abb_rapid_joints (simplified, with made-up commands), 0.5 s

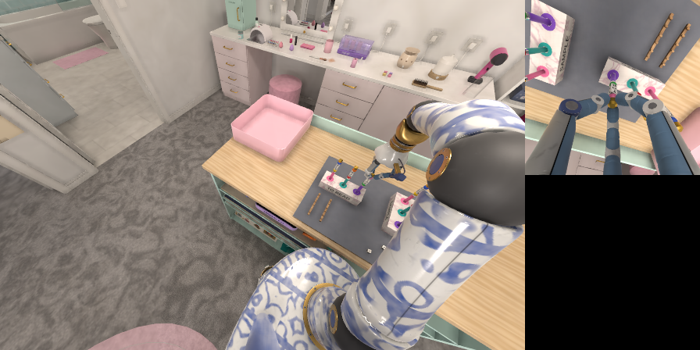R joints -20 23 -17 96 7 62 -82, 520 51 191, 1 -1 -100, 12 99 -1, 10, tips 0 -13 147, 11 7 147, -11 7 147. Torso joints 504. Base. Camera 0 190 716, 47 31 -83, 55 -83 0
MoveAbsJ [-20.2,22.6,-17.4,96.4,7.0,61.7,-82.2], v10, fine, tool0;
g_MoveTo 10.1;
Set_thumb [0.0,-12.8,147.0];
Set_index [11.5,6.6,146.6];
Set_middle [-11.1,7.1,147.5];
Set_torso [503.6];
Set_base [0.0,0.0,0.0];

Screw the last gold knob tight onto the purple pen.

MoveAbsJ [-29.8,24.7,-30.4,95.9,13.3,63.2,-23.2], v150, fine, tool0;
g_MoveTo 0.0;
Set_thumb [0.0,-8.3,145.0];
Set_index [7.6,3.8,144.4];
Set_middle [-6.1,3.4,145.0];
Set_base [0.0,-0.1,0.0];
